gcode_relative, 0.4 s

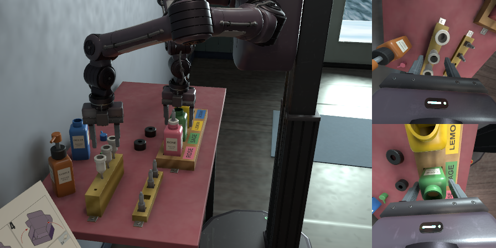R 321 72 99, 1 -1 -100, -100 10 -1, 75. L 514 344 158, -1 0 -100, -99 -16 1, 55. Base. Camera 227 1405 762, 5 -89 -45, -100 -6 1

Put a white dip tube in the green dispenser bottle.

T2 G91 G1 X0.4 Y0.7 Z-9.1
